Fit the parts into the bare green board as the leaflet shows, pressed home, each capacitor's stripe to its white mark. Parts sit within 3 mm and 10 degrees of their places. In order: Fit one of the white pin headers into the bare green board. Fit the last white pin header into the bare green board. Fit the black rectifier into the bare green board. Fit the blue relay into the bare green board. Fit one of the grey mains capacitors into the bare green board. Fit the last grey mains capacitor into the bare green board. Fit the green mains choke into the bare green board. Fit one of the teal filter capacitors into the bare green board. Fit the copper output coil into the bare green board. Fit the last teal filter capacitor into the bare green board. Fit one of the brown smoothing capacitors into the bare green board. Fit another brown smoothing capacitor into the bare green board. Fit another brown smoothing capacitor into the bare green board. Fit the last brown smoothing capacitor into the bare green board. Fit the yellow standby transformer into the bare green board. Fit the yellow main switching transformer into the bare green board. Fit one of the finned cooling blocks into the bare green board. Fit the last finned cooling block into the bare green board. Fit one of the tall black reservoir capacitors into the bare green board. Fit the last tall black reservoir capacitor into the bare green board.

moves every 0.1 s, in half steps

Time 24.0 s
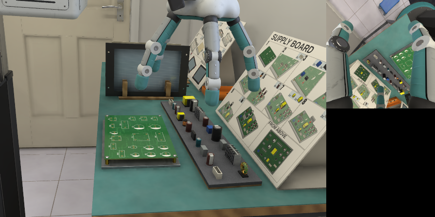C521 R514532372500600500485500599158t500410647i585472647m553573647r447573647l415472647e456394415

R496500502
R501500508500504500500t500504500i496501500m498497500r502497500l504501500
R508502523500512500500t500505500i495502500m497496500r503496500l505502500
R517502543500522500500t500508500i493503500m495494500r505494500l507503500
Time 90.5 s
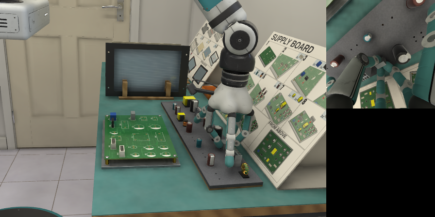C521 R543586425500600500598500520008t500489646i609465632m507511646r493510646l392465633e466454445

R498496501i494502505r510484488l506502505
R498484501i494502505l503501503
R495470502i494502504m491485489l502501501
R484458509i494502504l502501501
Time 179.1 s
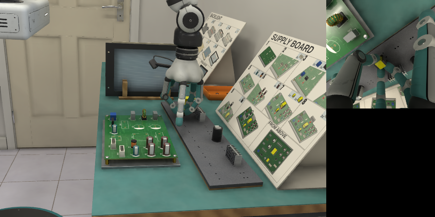C521 R518581464500600500598500519016t500484646i601467639m508513645r491514646l401468640e456433466

R446474448i498501501m492485490l504501503
R434486436501502502500i497501502l505502503
R429496431i496502503m492485491r509483489l503501502
R429500429500502500500l499500499
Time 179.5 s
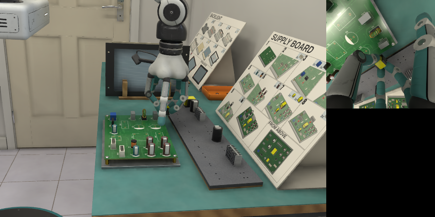C521 R505577452500600501598500519016t500483646i597468642m509513645r491514646l405469643e449426459

R426502428500504500500i498501501l500500499
R426502428i501500499r508483489l501500500
R427500430i501499499l503501502
R430502433499502503500i499500500l505501502
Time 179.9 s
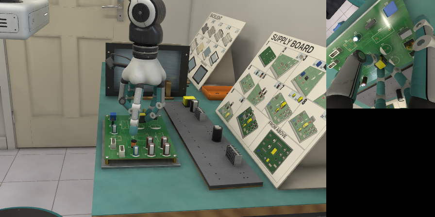C521 R490577437500600501599500517016t500483646i595469643m508513646r491513646l406469643e442423450

R438504440
R448508449i498501501l502501501
R463516466i497501501l502501501
R478520481500502500500
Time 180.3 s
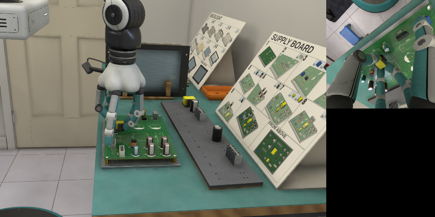C521 R479578427499600501599501516016t500483646i593470643m508513646r491513646l409470644e439422443

R490516493i497501501m493485490
R495506498
hold
hold
hold
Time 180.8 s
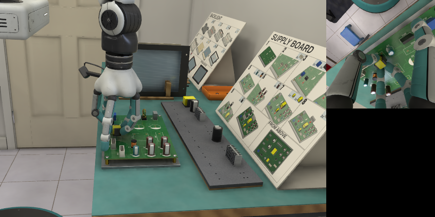C521 R478580425499600501599501515016t500483646i590471645m509513645r491513646l411471645e440423442

hold
hold
hold
R498502501i499500501m493485491r507482489
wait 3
R497504499500502500500
R497506497500506500500
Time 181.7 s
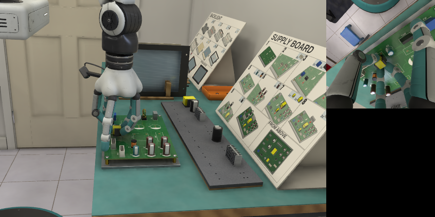C521 R478581425499600501599501515016t500483646i589471646m508513645r490513646l411471645e440423442

R497508499
R497510499
R497510499
R499510498
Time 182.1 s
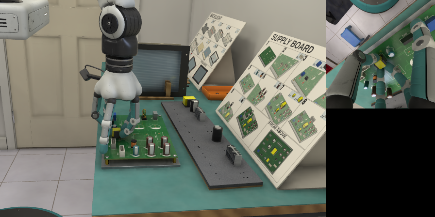C521 R478582425499600501599501512016t500483646i589471646m508513645r490513646l411471645e441424441

hold
hold
hold
R498514501t500523485m492483489r509481487
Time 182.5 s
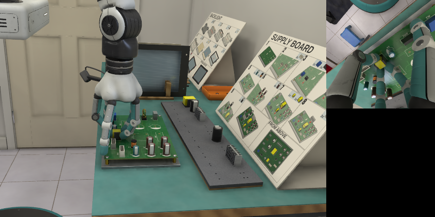C521 R478583425499600501599501512016t500483646i589471646m508513645r491512646l411471645e442425441

R497524499t500526482m491480487r511478485
R496526500t500527481m487481485r515480484
R496528502
R498520501
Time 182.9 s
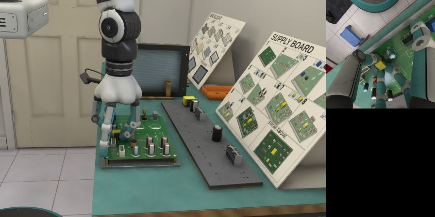C521 R478584425499600500599501512014t500483645i589471646m506512644r492513645l411471645e443426440

R496510502
R496502502
R496496502
hold
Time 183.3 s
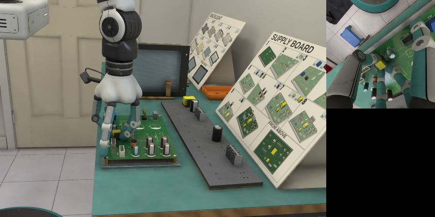C521 R478584425499600501599501512015t500483645i589471646m506513644r492513645l411471645e442426441

hold
Rt500521487m492485490r510484489
Rt500507496m497495497r504494497
Rt500499500m500501500r500501500
hold
Rt500500499m501500499r500500499
Rt500500499m501500499r500500499
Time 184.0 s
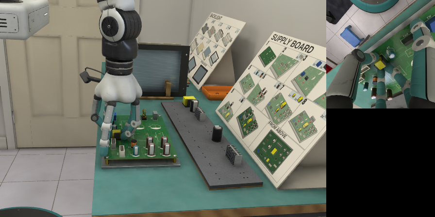C521 R478583425499600501599501512019t500481646i589471646m507515645r491515646l411471645e442425441

Rt500499499m502501499r499501499
hold
R497496499t500499500m502501500
R497482499t500495500i507498496m504504501r496505500l493498497
R498462501t500491501i513496492m507508502r493508501l487496492
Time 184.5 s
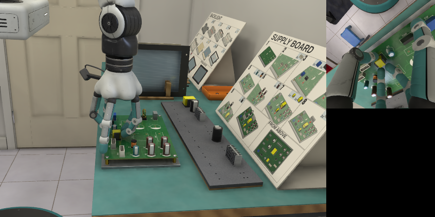C521 R478582425499600501599501512024t500479645i590471645m509516644r490517645l410471645e441424441

R502438505t500488501i516495490m509510502r491510501l487496492
R507424515502504499500t500491501i513496491m508509501r493508501l487496491
R524428539500518500500i511497492l487496491
R544446568500532500500i508497493l491497493
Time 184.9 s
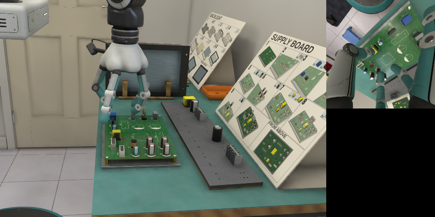C521 R482566431499600501600501504050t500467646i608465633m519527646r481527646l392465633e432415449

R556470586500544500500t500499500i506498495l494498495
R561486591500552500500l497499497
R560496594502558499500
R560500594502562499500
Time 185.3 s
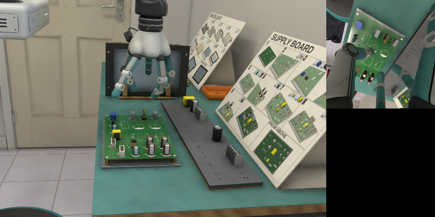C521 R493563448499600500596501470051t500466646i612463629m519528646r480527646l388464630e434415459

R560502594502564499500
R562502593499564498500
R560502594499564498500
R560502594502564499500
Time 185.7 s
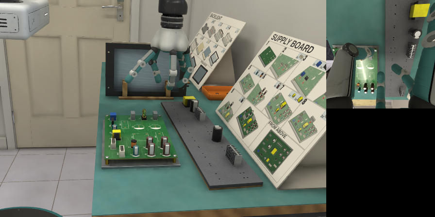C521 R508563471500600499567500426051t500466646i612463629m519528646r480527646l387464629e441419468

R559502592502562499500
R561504591502560499500
R559512592500554500500
R556524585500546500500
